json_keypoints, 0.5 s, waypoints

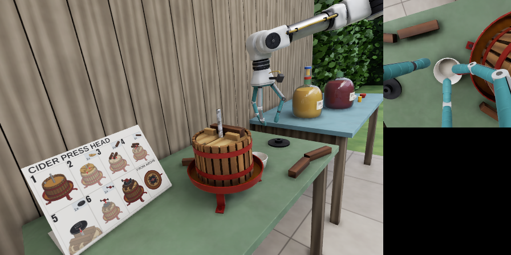R 455 -473 228, -3 -3 -100, 90 43 -5, 34, tips 0 -38 199, 13 8 199, -14 8 199. Base. Camera 314 338 493, 49 -82 -30, -87 -47 -14
{"arm": {"points": [459.2, -469.0, 348.2, 430.8, -484.6, 229.5, 479.2, -461.5, 227.1], "thumb": [0.0, -38.4, 199.4], "index": [13.4, 8.1, 199.5], "middle": [-13.6, 7.7, 199.4]}, "base": [0.0, 0.0, 0.000]}

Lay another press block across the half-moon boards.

{"arm": {"points": [353.9, -582.3, 283.3, 323.5, -577.3, 164.1, 377.0, -587.6, 162.5], "thumb": [0.0, -38.2, 199.4], "index": [13.6, 8.1, 199.4], "middle": [-13.8, 7.9, 199.2]}}
